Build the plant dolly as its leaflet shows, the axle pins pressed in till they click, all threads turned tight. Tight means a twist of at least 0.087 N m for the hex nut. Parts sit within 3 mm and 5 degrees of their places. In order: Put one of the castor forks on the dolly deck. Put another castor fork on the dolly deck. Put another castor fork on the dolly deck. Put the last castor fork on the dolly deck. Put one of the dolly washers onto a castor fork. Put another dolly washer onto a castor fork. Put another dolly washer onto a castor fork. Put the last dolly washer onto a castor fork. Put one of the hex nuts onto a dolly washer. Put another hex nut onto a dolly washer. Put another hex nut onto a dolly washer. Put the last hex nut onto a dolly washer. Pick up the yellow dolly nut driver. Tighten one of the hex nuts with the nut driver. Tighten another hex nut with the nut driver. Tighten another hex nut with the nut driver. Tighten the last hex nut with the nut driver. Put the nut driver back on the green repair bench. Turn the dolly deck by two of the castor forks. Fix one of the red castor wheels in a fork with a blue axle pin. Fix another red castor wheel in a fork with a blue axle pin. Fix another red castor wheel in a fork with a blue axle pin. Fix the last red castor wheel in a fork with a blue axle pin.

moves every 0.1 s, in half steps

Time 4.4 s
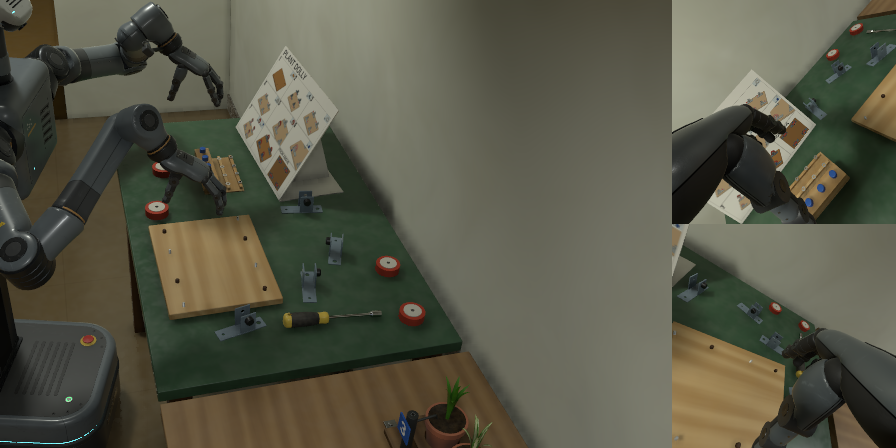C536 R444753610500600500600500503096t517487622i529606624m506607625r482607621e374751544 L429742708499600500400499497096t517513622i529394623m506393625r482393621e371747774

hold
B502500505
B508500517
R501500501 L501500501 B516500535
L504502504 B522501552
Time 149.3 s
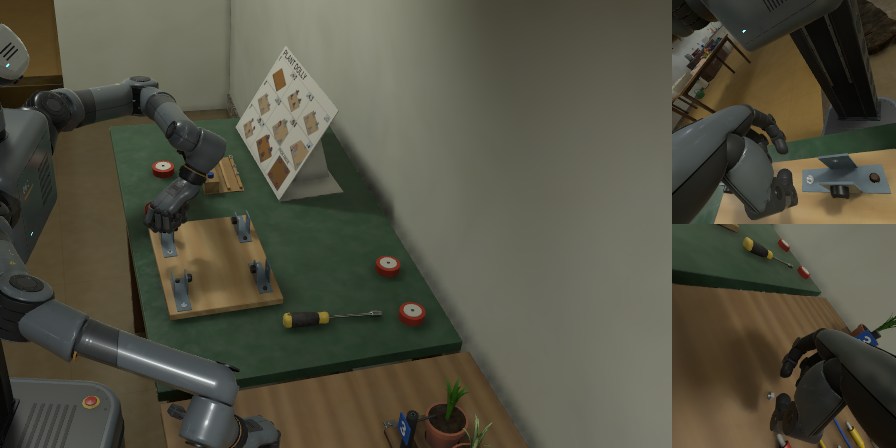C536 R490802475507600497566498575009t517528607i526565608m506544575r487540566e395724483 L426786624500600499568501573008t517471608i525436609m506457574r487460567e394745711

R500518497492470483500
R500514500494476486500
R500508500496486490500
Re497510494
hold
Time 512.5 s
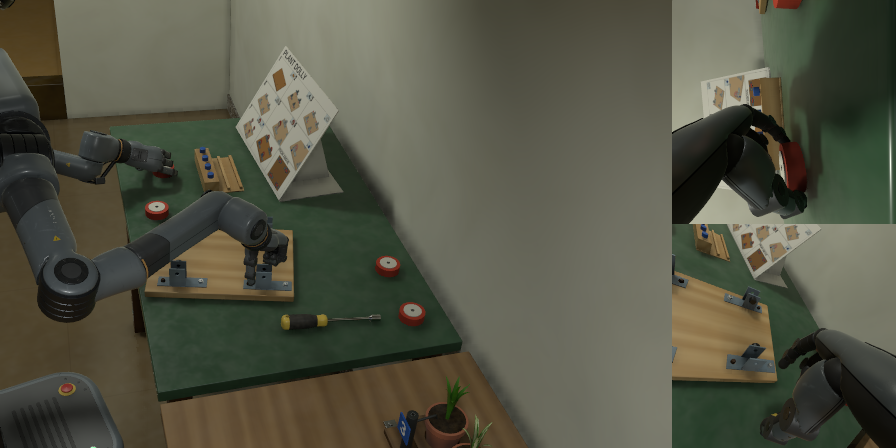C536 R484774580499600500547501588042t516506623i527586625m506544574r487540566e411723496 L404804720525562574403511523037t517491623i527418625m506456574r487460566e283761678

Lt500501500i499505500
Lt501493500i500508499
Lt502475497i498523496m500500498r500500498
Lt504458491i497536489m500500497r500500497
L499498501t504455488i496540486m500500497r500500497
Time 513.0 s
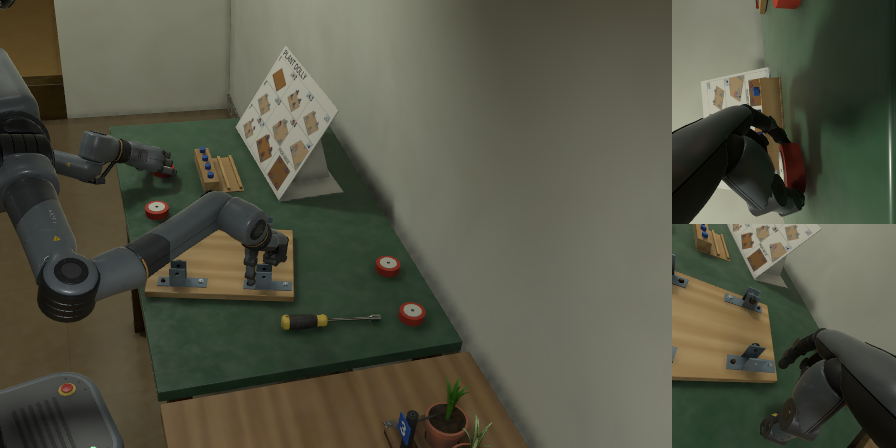C536 R484774580499600500547501588042t516506623i527586625m506544574r487540566e411723496 L404804720525562574403511523033t514489623i526421625m506456572r487460564e283761678

L499486501t506454487i496542485m500500497r500500497
L500470500i496542484m500500497r500500497
L501456501t510456487m500500497r500500497
L501450501t511456487m500500497r500500497
L500456500
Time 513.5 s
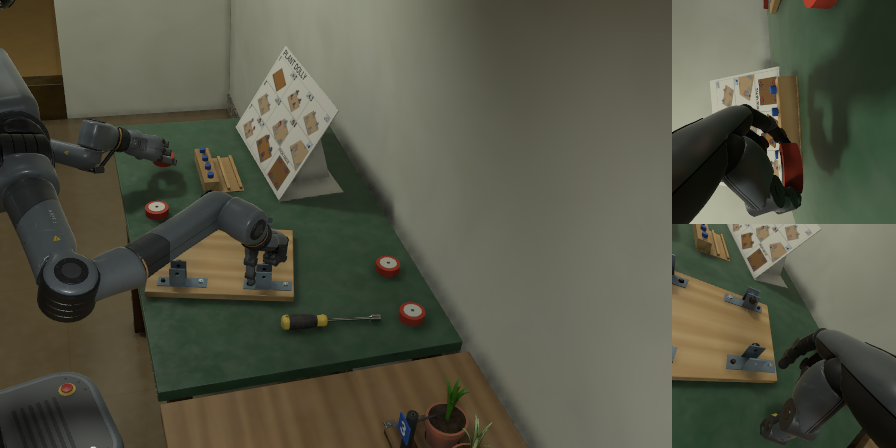C536 R484774580499600500547501588042t516506623i527586625m506544574r487540566e411723496 L404796721525562574403511523032t511487623i526421625m506456568r487460560e282757683

L500468497t512456487m500500497r500499498
L501482499
L500494500
Lm500499498r500499499
hold
R497500503t501502500i500496500 L500498500499498499500
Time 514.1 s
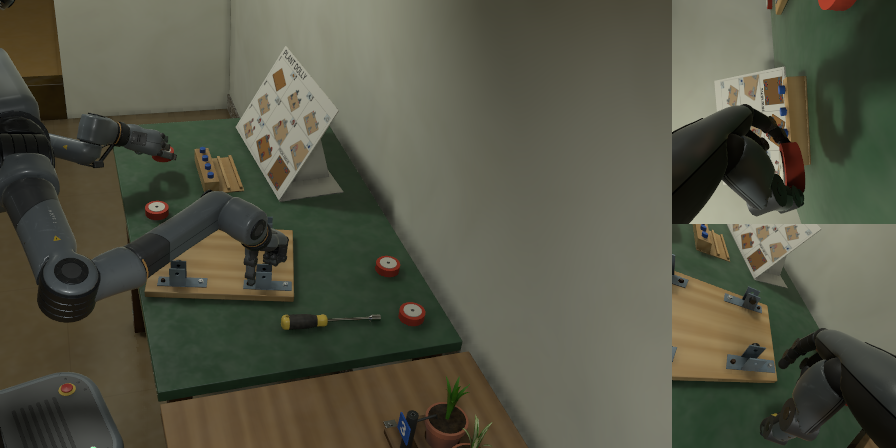C536 R484774580499600500547501588042t516506623i527586625m506544574r487540566e411723496 L404792721525562574403511524033t515488624i526421625m506456564r487458558e281755685

R491502520499496496500t500507500i499491500 L499488504490494501500
R484504541500490492500t501511500i499487500 L496476510477490503500
R474506568499484487500t500510500i499488500 L493460516463486505500
R467508589499478484500t500508500i499490500 L489450520450480507500e507446567
R462508602499474482500t500507500i500496500 L489442523443476508500
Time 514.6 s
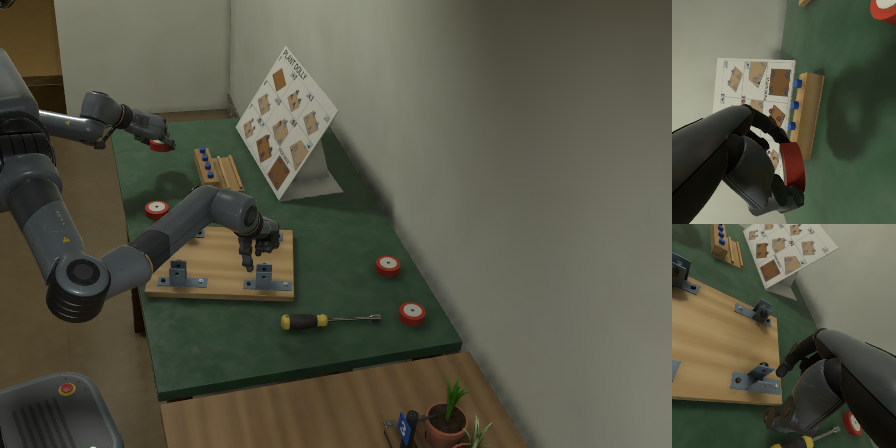C536 R480775593508600499537498593023t517518623i526570625m506544574r487540566e415726500 L402785723516580558401512510033t515488624i526421625m506455563r487458557e282748696

R460510607500472480500t500504500i500500501 L484442524439474509500
R458512609500472480500t500507499i499490498m500500499r500500499 L480450525435476508500
R458510609503472480500t499500500i500498500m500500501r500500501 L474464531435476505500
R457510607503472480500t500501500i500498499m500500501 L466480539435474500500
R457512607503472480500t501514497i499489496m500500498r500500499 L459494546438474494500t510455486r500499499
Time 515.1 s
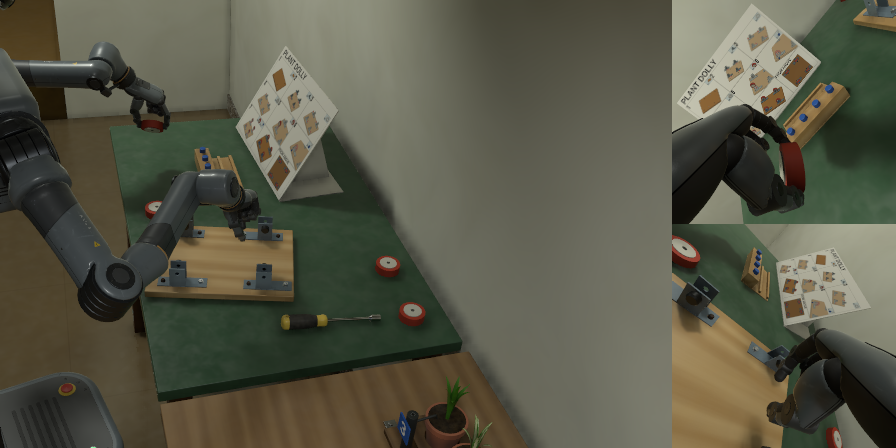C536 R470778620524597503513494599014t517523623i525565624m506544575r487540567e424738514 L397774729503599512401505484033t515488624i526421625m506455563r487458557e283736706

R458512609506474480500t500502500i500502500m500501500r500500499 L457500545442476490500e485506487
R458510609507472482500m500500501r500501500 L462502541448478490500e490514484
R458510606507472482500m500500501r500500501 L472502528462484493500
R460512604510472482500i500503501 L481500518476490496500
R460514604510472482500 L491500508489494497500
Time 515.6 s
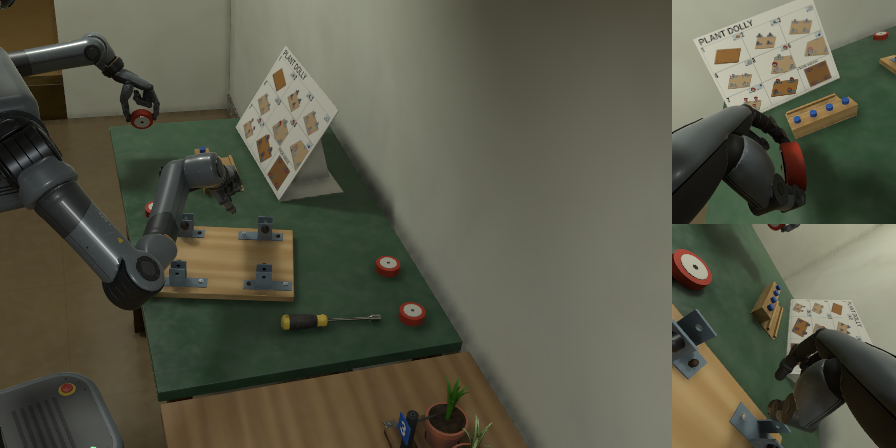C536 R459781653540590518483488598014t516525623i525567625m506544575r487540567e428748534 L387774738513593467407500464034t517488624i526421625m506455563r486457556e280738703

R461512606511472483500
R461510606513472485500
R462512604513472485500
R462512604514472486500
R461512603516474487500
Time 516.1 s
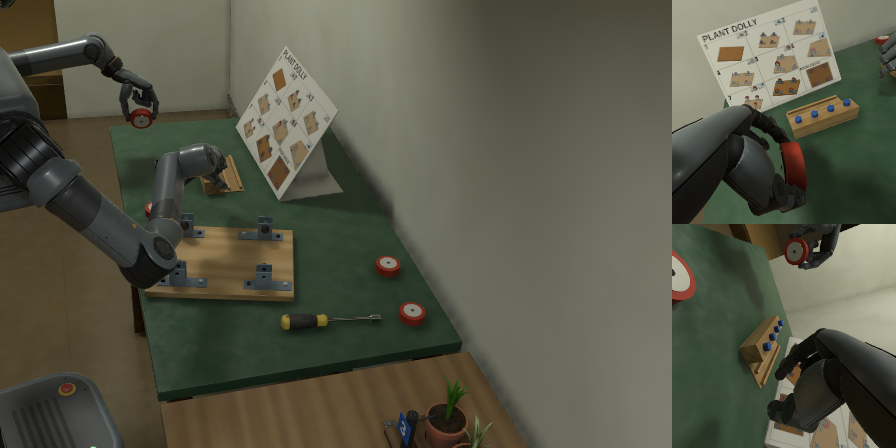C536 R449783679546582536458484589014t516525623i525567625m506544575r487540567e430752556 L387774738514593465407500463034t517488624i526421625m506455563r486457556e280738702

R465512596516476487500
R470512586513476487500
R478508563509482492500
R487504541507490496500
R494502520504494499500 L499498499
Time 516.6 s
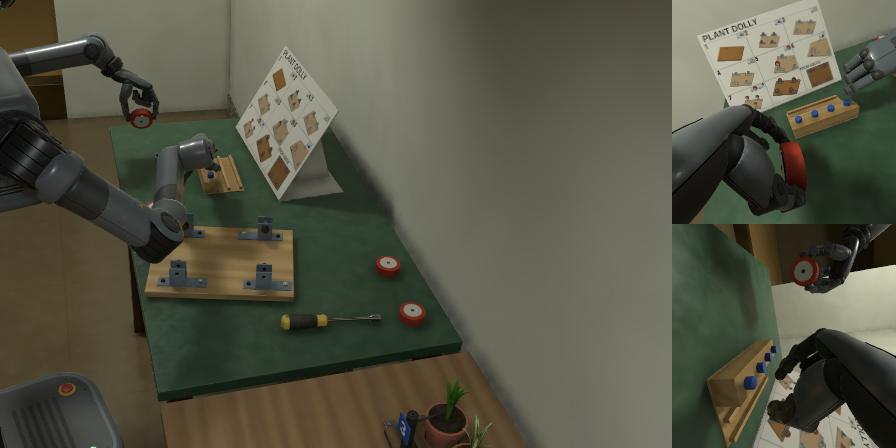C536 R441786703545572553439481577014t516525623i525567625m506544575r487540567e430750572 L387774738514593465407500463034t517488624i526421625m506455563r486457556e280738702

hold
hold
hold
hold
L500500500
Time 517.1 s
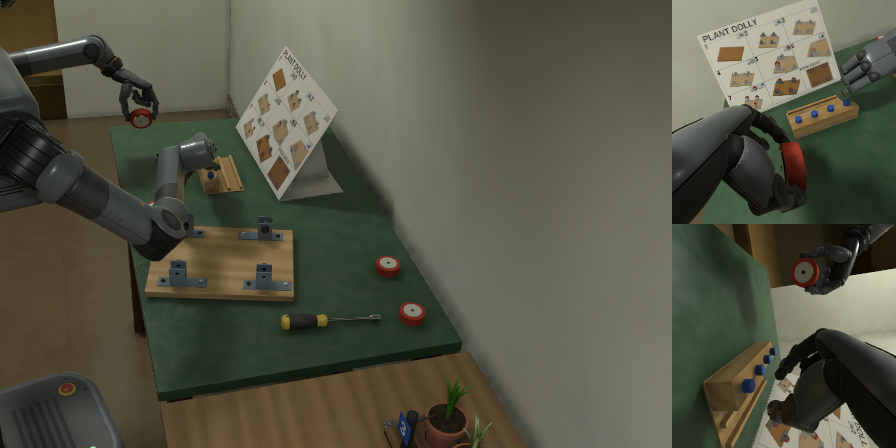C536 R440786704544571555438480576014t516525623i525567625m506544575r487540567e431750573 L387774738514593465407500463034t517488624i526421625m506455563r486457556e280738702

R499510501
R494530503
R493542501
R496542501
R497530500
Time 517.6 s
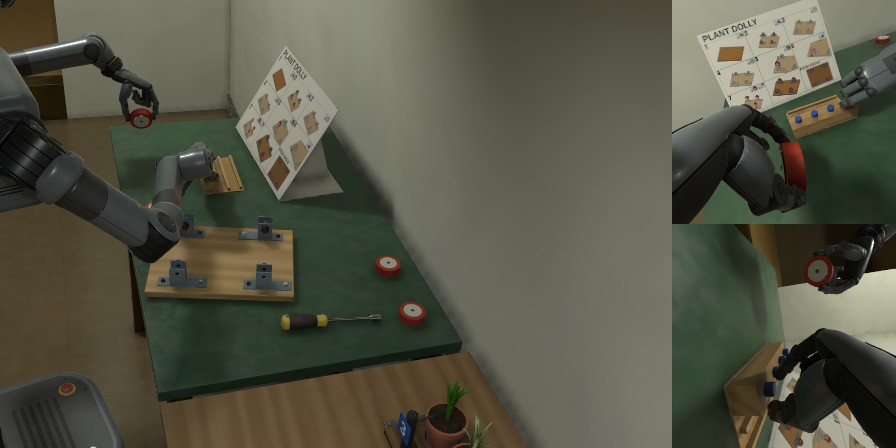C536 R439793705544571555438480576014t516525623i525567625m506544575r487540567e428752574 L387774738514593465407500463034t517488624i526421625m506455563r486457556e280738702

R500514500
R500502500
hold
Rt501500501
Rt501504500i500495500
R500500503t501505500
Rt501505500i500495500
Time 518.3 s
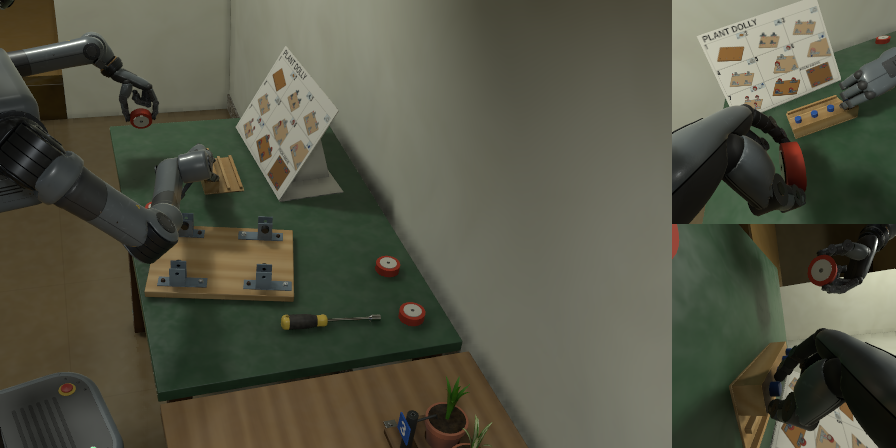C536 R439795705544571555438480576010t516527623i525564625m506544575r487540567e427752574 L387774738514593465407500463034t517488624i526421625m506455563r486457556e280738702

Rt501504500i500495500
Rt501504500i500495500
Rt500504500i499495500
Rt501503499i500496498
Rt501510497i499490496m500500497r500500497
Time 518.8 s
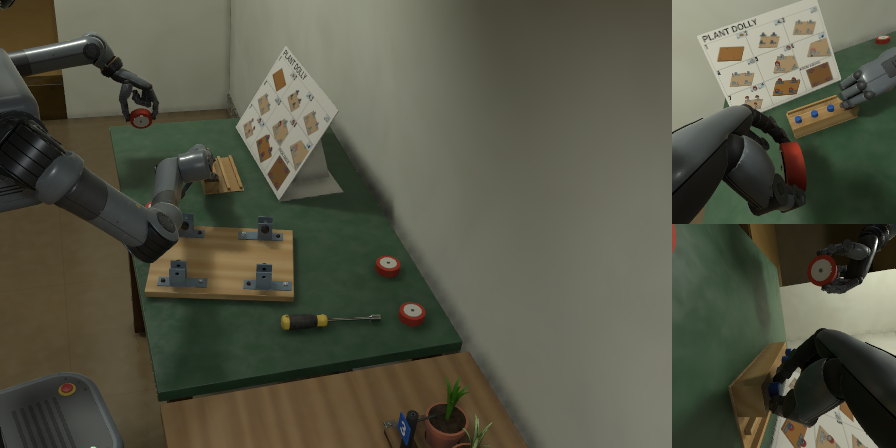C536 R439795705544571555438480576005t516531624i525560625m506544575r487540567e427752574 L387774738514593465407500463034t517488624i526421625m506455563r486457556e280738702

Rt502516494i499485493
R500490500t502517495i499485494m500500497r500500497
R500474500i499484494m500500497r500500497
R503458500m500500497r500500497
R501450499t504515495m500500497r500500497
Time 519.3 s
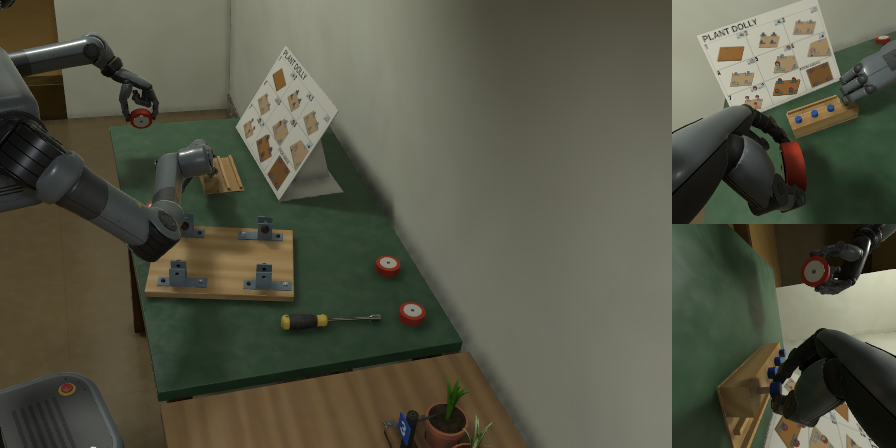C536 R439792706544571555438480576002t515533623i525559625m506544570r487540562e429751574 L387774738514593465407500463034t517488624i526421625m506455563r486457556e280738702

R501446499m500500497r500500497e511490497
R500440500
R500442500m500500497r500501497
R500454500
R500470500
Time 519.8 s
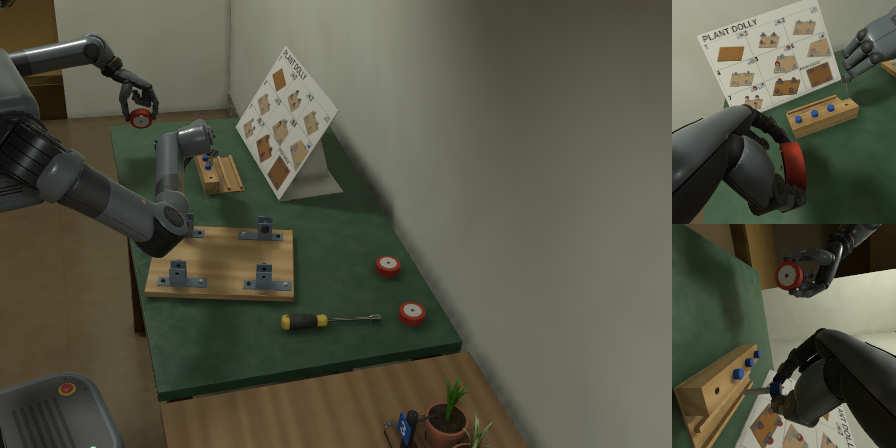C536 R439777705544571555438480576002t515533623i525559625m506544566r487541558e432747573 L387774738514593465407500463034t517488624i526421625m506455563r486457556e280738702

Rm500501498r500501499
hold
hold
B499500496
B495500484
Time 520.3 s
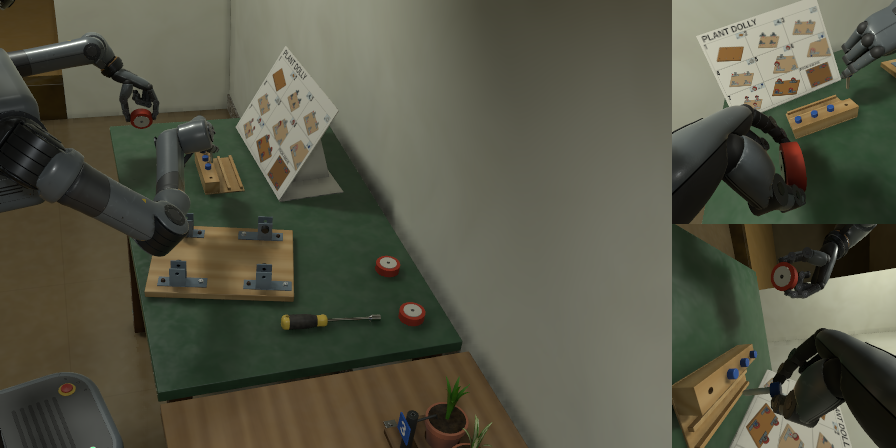C536 R440774705544571555438480576003t515533623i525559625m506545563r487542557e433747573 L388774737514593465407500463034t517488624i526421625m506455563r486457556e280738702

B489500465
R500498494 L501498496 B484501448
L501496493 B481501437
R501498493 B480501433
L501498499 B480501434
